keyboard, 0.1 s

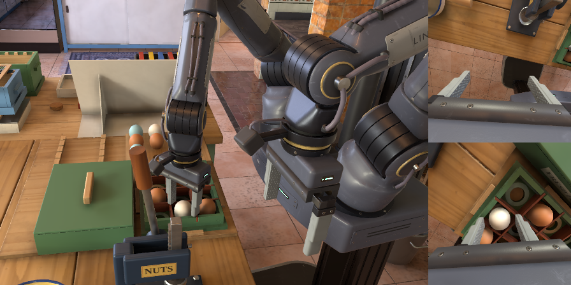R -36 568 692, 0 100 0, -83 0 56, 58. L 132 362 424, 0 100 0, -33 0 94, 110. Base. Camera 631, 3 50 87, 100 -6 0

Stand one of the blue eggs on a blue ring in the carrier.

R> r6
